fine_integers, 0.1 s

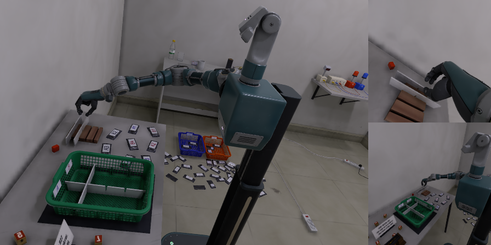R 679 -248 139, 25 -1 -97, 97 1 25, 14, tips 15 32 124, 24 61 126, 6 62 125, -10 41 66, -22 39 60. Base. Camera 371 823 784, -13 -86 -49, -98 4 21
67869,-24836,13884,20724,20888,2524,1409,1513,3246,12419,2393,6142,12556,619,6168,12533,-976,4051,6599,-2152,3932,5961,0,0,0

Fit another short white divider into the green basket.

69054,-28246,11100,20659,20804,2768,1383,1513,3193,12420,2392,6083,12558,617,6174,12531,-977,4055,6614,-2098,3942,5873,1,-2,0
